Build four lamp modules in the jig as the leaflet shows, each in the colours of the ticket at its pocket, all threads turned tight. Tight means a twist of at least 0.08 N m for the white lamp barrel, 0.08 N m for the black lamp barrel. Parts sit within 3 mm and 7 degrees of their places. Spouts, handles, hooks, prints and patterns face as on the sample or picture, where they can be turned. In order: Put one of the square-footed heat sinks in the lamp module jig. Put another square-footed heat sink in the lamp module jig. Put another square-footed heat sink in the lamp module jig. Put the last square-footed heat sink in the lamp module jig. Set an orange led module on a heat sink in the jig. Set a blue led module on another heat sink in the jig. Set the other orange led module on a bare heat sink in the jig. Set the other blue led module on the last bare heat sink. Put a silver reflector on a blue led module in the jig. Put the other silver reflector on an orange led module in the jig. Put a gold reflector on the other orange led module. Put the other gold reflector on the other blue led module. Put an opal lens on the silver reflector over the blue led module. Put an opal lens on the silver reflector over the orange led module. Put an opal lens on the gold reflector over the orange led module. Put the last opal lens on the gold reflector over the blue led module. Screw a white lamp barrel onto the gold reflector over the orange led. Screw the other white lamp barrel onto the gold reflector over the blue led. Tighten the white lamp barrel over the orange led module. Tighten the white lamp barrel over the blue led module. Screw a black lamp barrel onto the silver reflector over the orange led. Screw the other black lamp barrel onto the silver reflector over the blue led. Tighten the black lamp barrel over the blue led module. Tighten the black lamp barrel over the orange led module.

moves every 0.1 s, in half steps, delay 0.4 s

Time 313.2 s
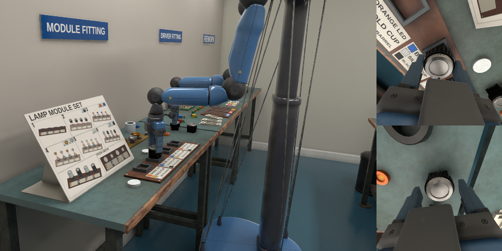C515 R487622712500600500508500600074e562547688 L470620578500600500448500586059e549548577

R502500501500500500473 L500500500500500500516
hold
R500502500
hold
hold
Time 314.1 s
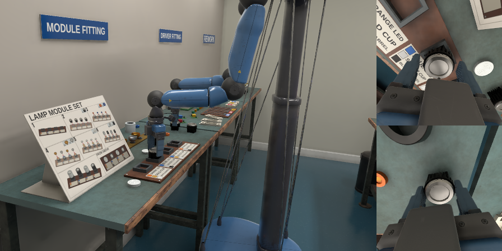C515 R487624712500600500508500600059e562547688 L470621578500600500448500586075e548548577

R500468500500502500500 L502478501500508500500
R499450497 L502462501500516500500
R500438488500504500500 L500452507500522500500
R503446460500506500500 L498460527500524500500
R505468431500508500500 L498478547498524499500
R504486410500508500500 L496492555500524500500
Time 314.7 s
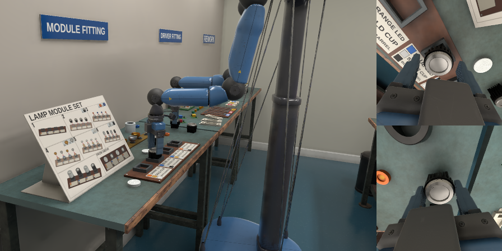C515 R487618712500600500509500600059e563548688 L470617578500600500454500589075e549548577

R502498397498508499500 L496502551500524500500
R504502394498508499500 L497506537500518500500
R504502394500508500500 L498504524500512500500
R504504394499508502500 L498500511
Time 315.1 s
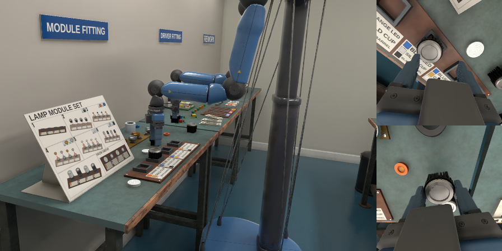C515 R488610698500600501514499599059e567548685 L469611587500600499471500596075e549548578

R505504392497508501500
R505504392498508499500
R502504393498508499500
R501504394499508502500
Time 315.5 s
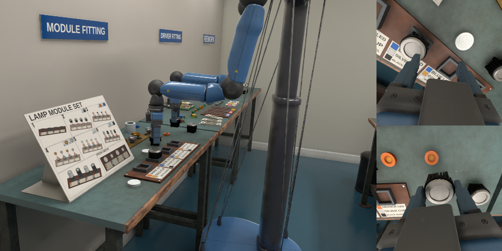C515 R488611675500600501520499598059e568548682 L469612593500600499481501598075e547548579

R503502395499508502500
R501500406498506499500
R501502422498504499500
R502500445
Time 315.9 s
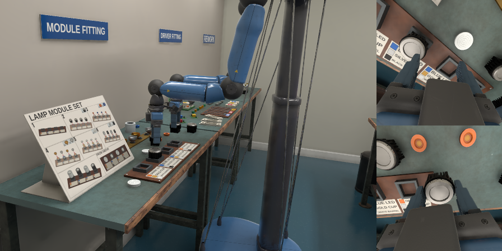C515 R489612652500600501526499597059e564548678 L469612593500600499481501598075e547548579

R501500466499502502500
hold
R499498497
hold
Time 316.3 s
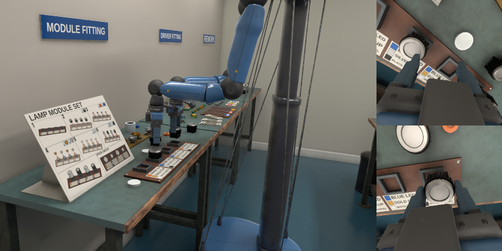C515 R490612635500600500529500596059e559546673 L469612593500600499481501598075e547548579

hold
R500514500
R500530500
R499534502500502500500
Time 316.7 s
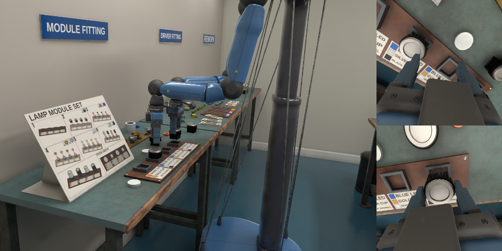C515 R490613633499600500530500595059e559546673 L469612593500600499481501598075e547548579

R499530502
R500522500
R500514500500500500515
hold
